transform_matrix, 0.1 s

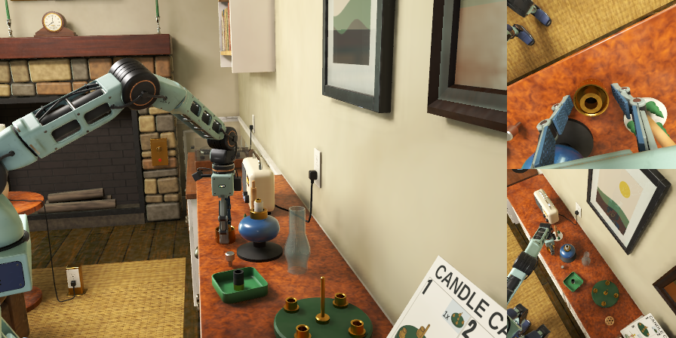R 616 173 29, -1 0 -100, 46 89 -1, 79. Camera 145 -1065 542, 40 88 -24, 91 -42 -3
matrix: -0.889 0.458 -0.009 0.616 0.458 0.889 -0.004 0.173 0.007 -0.008 -1.000 0.029; gripper: 0.079

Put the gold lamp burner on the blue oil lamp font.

matrix: -0.889 0.458 -0.009 0.616 0.458 0.889 -0.003 0.173 0.006 -0.007 -1.000 0.029; gripper: 0.046
